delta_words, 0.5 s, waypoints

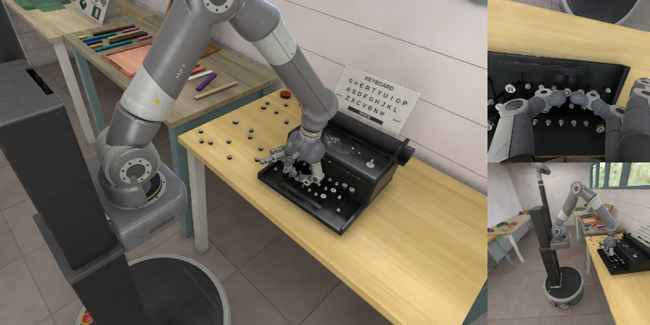R 206 723 739, -4 100 3, -76 -5 65, 6, tips 0 -16 158, 30 119 162, 0 13 160, -30 122 159. Base. Camera 784, 3 67 74, 100 -5 0

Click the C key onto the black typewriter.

R down 9 near 1 cw 3 close 6t500506499i500505496m500495500r500503497 B500500500
